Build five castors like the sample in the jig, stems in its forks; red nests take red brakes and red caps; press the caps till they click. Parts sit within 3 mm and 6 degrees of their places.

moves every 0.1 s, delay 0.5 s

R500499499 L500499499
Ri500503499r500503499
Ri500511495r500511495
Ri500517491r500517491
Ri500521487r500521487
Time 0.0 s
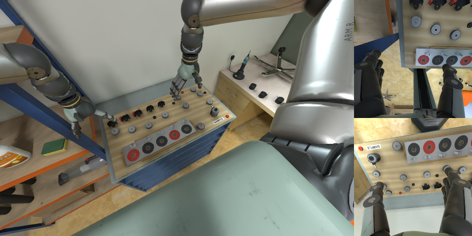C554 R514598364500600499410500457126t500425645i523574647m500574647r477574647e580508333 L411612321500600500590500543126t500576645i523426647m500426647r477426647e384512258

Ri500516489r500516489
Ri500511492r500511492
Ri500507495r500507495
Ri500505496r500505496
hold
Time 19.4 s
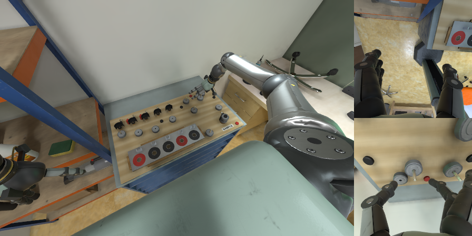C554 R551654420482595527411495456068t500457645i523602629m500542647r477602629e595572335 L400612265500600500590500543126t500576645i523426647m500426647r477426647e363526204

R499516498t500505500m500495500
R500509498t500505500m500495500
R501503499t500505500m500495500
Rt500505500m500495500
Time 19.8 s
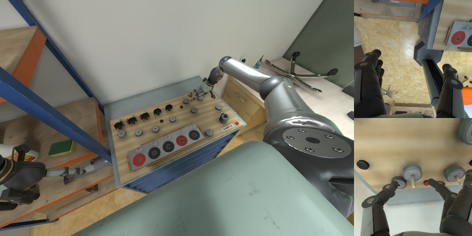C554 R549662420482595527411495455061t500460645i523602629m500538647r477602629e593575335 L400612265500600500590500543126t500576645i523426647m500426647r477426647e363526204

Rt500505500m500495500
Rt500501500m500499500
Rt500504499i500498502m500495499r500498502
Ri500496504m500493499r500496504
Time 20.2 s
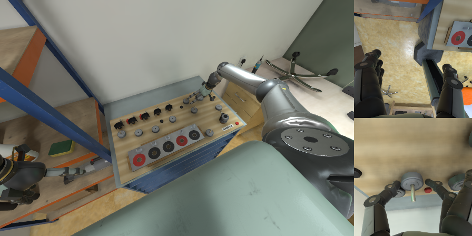C554 R549667419481595527411495455050t500465645i523602629m500533647r477602629e592577335 L400612265500600500590500543126t500576645i523426647m500426647r477426647e363526204

R500494498t500505499i500494505r500494505
R500488498i500494505m500493498r500494505
R499479494i500495504r500495504
R497472487500499500500i500495504r500495504e513487497
R494469475500498500500e521484492
R492472462500497500500
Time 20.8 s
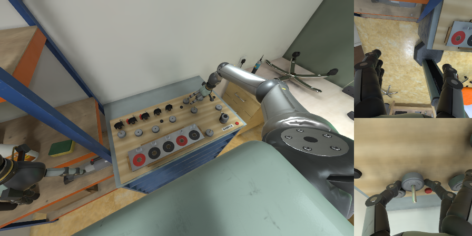C554 R549667419482595527411495455046t500467645i523600631m500531647r477601631e592577335 L400612265501600500590500543126t500576645i523426647m500426647r477426647e363526204

R490479453500497500500
R489485449500497500500
R488491447500496501500
R488496447499496501500
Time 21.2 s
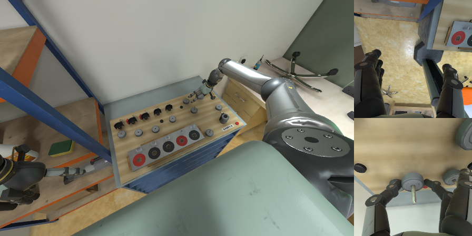C554 R548657416481594527411496454046t500467645i523594636m500530646r477594636e599572332 L400612265500600500590500543126t500576645i523426647m500426647r477426647e363526203

R487499446499496500500
R487501446500496500500
R488503448500496500500
R488505446499496500500
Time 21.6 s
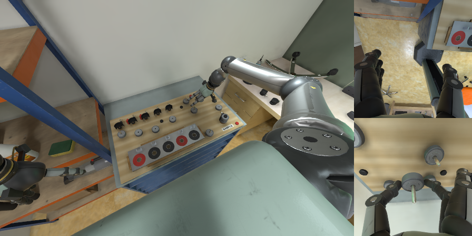C554 R543649393480594527414496449046t500467645i523592638m500530646r477592638e611567324 L400612265501600500590500543126t500576645i523426647m500426647r477426647e363526204

R488507447499497501500
R488508449500497501500
R489508453
R491508459499498500500
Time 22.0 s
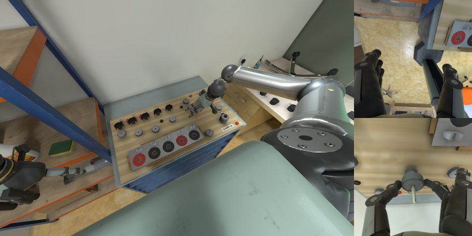C554 R537650369479594525417496445046t500467645i523592638m500530646r477592638e617565319 L399612265501600500590500543126t500576645i523426647m500426647r477426647e363526204

R494507470
R496505482
R498502491
hold
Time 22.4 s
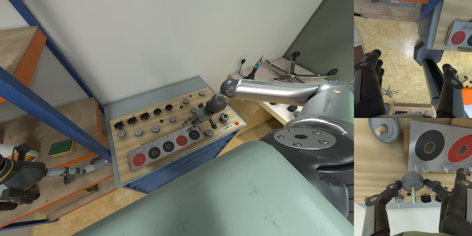C554 R532653350477594524419496441046t500467645i523592638m500530646r477592638e619566316 L399612265501600500590500543126t500576645i523426647m500426647r477426647e363526204

hold
hold
R502507500501500500500
R502516500502500500500
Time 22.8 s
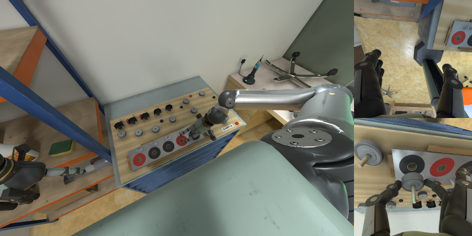C554 R530656339477595523420495440046t500467645i523592638m500530646r477592638e618568316 L399612265501600500590500543126t500576645i523426647m500426647r477426647e363526204

R502518499502500500500
R501515499
R501510499
R501506499
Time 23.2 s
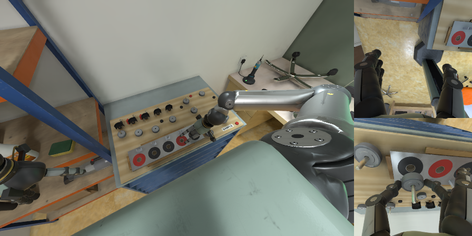C554 R530657339477594524420495440046t500467645i523592638m500530646r477592638e619568316 L399612265501600500590500543126t500576645i523426647m500426647r477426647e363526204

R500504499501500501500
R500503499
hold
R500500499
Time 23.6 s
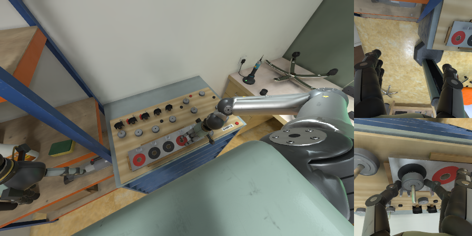C554 R530664339477594525420497440046t500467645i523592638m500530646r477592638e618571315 L399612265501600500590500543126t500576645i523426647m500426647r477426647e363526204

hold
hold
R501501499t500504499i500501499m500495499r500501499
R501503499t500501500i500501500m500498500r500501500
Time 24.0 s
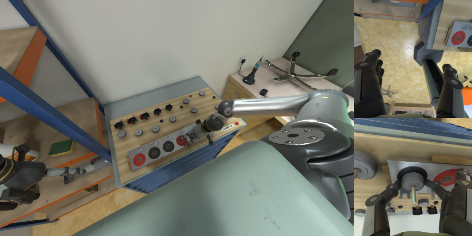C554 R530665339476594526420496440046t500467645i523592638m500530646r477592638e619571315 L399612265501600500590500543126t500576645i523426647m500426647r477426647e363526204

Rt500499500m500501500
R500501499i500499501r500499501
Rt500498500
Rt500498500m500501500
R501497499t500496500m500503500
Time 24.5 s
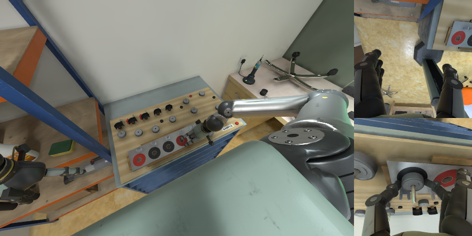C554 R530666339476594526420496440046t500467645i523593637m500531646r477593637e619571315 L399612265501600500590500543126t500576645i523426647m500426647r477426647e363526204

R502491500499499500500t500491500i500504497m500507500r500504497
R507483501500496500500t500490500i500507494m500509500r500507494
R513478501500492500500t500493500i500508494r500508494
R519480501499487500500i500507494r500507494
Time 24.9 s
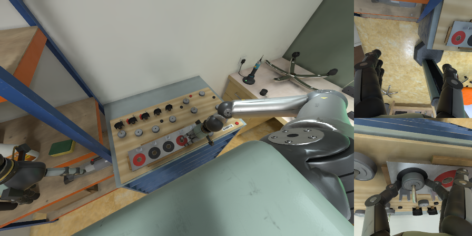C554 R530666339477594526420497440048t500466645i523592638m500532647r477592638e619572315 L399612265501600500590500543126t500576645i523426647m500426647r477426647e363526204

R524485502499483500500t500499500i500507494m500501500r500507494
R528489503500481500500i500504497r500504497
R529492504499481500500i500504496r500504496
R530495504499482499500
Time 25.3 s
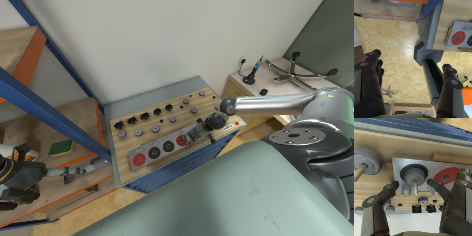C554 R533660339475594524424497435065t500458645i523595635m500540647r477595635e622566313 L399612265501600500590500543126t500576645i523426647m500426647r477426647e363526204

R529497504500484499500
R523499502500489500500
R516500501500493500500
R508500500
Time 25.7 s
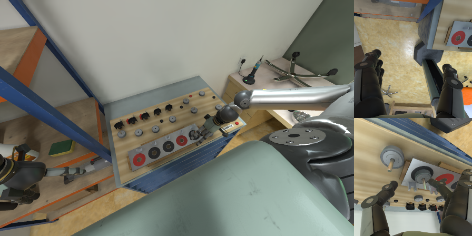C554 R546655341470594514447496415067t500457645i523601631m500541647r477601631e628553305 L399612265501600500590500543126t500576645i523426647m500426647r477426647e363526204

hold
hold
hold
hold
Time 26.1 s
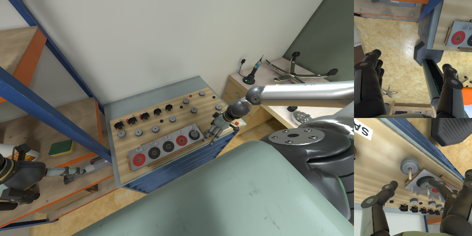C554 R555654342468594510460496408067t500457645i523602629m500541647r477602629e631546300 L399612265501600500590500543126t500576645i523426647m500426647r477426647e363526204

hold
R500500498
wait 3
R500510499499500500500t500503500m500496500
R500520500t500505500m500495500
R500523500m500495500
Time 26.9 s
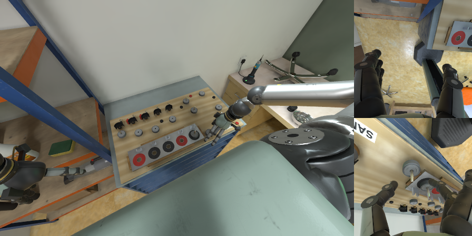C554 R555655342468594509460496408067t500457645i523602629m500541647r477602629e631546300 L399612265500600500590500543126t500576645i523426647m500426647r477426647e363526204

R500521500t500505500m500495500
R500515499t500505500m500495500
R500509499t500505500m500495500
R500503499t500505500m500495500
Rt500505500m500495500
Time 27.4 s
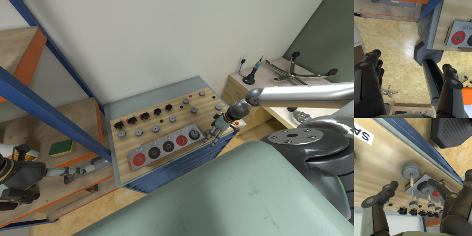C554 R555662342468594508461495408059t500460645i523602629m500537647r477602629e630550303 L399612265501600500590500543126t500576645i523426647m500426647r477426647e363526204

Rt500505500m500495500
Rt500502499m500497499
Rt500503499i500497503m500494498r500497503
Ri500495504r500495504
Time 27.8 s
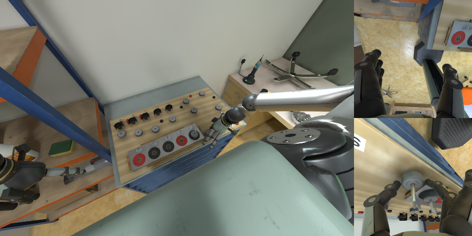C554 R555667342468594508461495408050t500465645i523602629m500533647r477602629e629553304 L399612265500600500590500543126t500576645i523426647m500426647r477426647e363526204

R500494499t500505499i500494505m500493499r500494505
R499488498i500494505m500494499r500494505
R495479497500501500500i500494504r500494504
R489471496500502500500i500493505r500493505
R476467492500503500500
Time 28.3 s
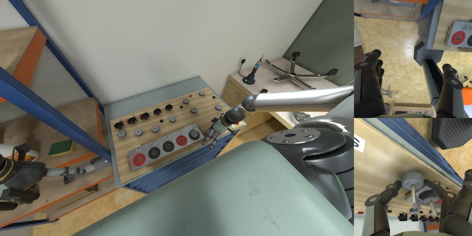C554 R555667342468594509460495408046t500467645i523600631m500530646r477600631e629553304 L399612265500600500590500543126t500576645i523426647m500426647r477426647e363526204

R463470488500504500500
R454477486500506500500
R450486485500506500500
R448496485500506500500e469541537
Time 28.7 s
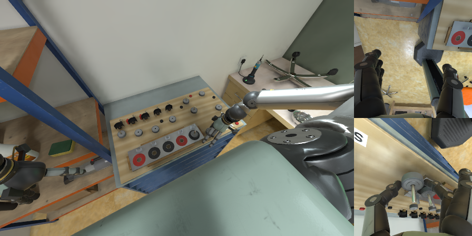C554 R553658341468594509459495409046t500467645i523592637m500530646r477592637e630549302 L399612265500600500590500543126t500576645i523426647m500426647r477426647e363526204

R449504485500506500500e460541540
R454511487500505500500e458540534
R462517488500503500500
R475517491500502500500
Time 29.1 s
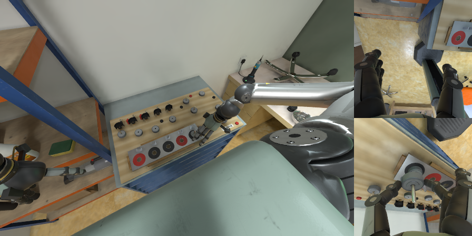C554 R534648336469594511452495412046t500467645i523590639m500530646r477590639e625559310 L399612265500600500590500543126t500576645i523426647m500426647r477426647e363526205

R488513494
R496506497
hold
hold
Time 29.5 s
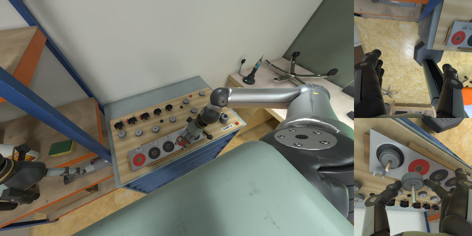C554 R514653330470594513446495416046t500467645i523590639m500530646r477590639e608576324 L400612265500600500590500543126t500576645i523426647m500426647r477426647e363526204

hold
hold
hold
hold
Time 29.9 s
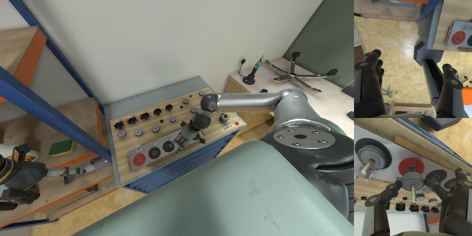C554 R510657329471595514445495417046t500467645i523590639m500530646r477590639e604580326 L400612265501600500590500543126t500576645i523426647m500426647r477426647e363526204

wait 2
R501506499501500501500
R501513499
R502514499501500501500
R501512499502500501500
R501509499
R500505499
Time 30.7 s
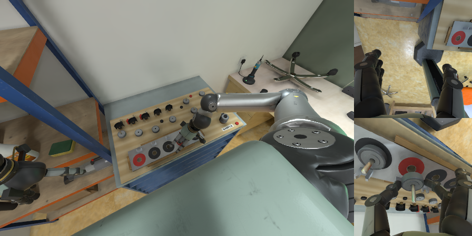C554 R510657329470594514445495417046t500467645i523590639m500530646r477590639e605580325 L400612265501600500590500543126t500576645i523426647m500426647r477426647e363526204

R501504499
R501504499
hold
hold
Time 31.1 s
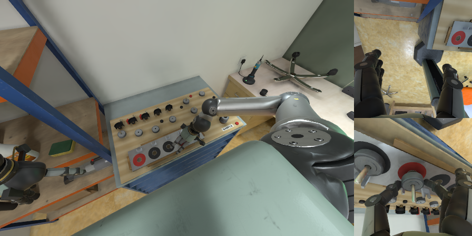C554 R510663329469594516445496417046t500467645i523590639m500530646r477590639e606582323 L399612265501600500590500543126t500576645i523426647m500426647r477426647e363526204

hold
R500501499t500502500m500497500
R500503499t500501500m500499500
R500503499t500499500m500501500
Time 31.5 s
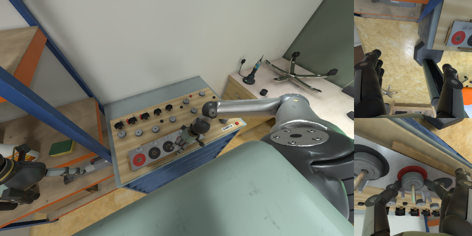C554 R510665329469594516445496416046t500467645i523590639m500530646r477590639e606583322 L400612265501600500590500543126t500576645i523426647m500426647r477426647e363526204

Rt500499500
R501500499t500498500m500501500
R501499499t500498500m500501500
R501496499t500494500i500501499m500505500r500501499
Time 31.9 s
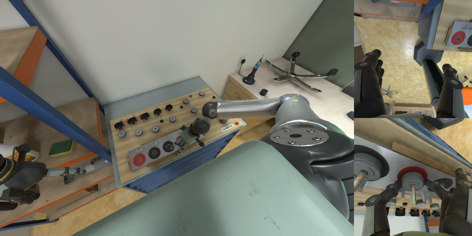C554 R510666329469594516445496416046t500467645i523590639m500531647r477590639e606583322 L399612265501600500590500543126t500576645i523426647m500426647r477426647e363526204

R501490500t500490500i500507495m500509500r500507495
R501481501t500492500i500510493r500510493
R503474505t500495500i500509493r500509493
R507469515500502500500i500506495r500506495
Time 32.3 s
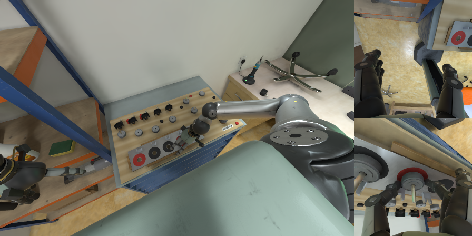C554 R510666329469594516445496417049t500466645i523590639m500532647r477590639e606583322 L399613265501600500590500543126t500576645i523426647m500426647r477426647e363526204

R512468526499503500500i500504497r500504497
R516475537499504500500m500501500
R518485543499504499500
R520492546500504499500
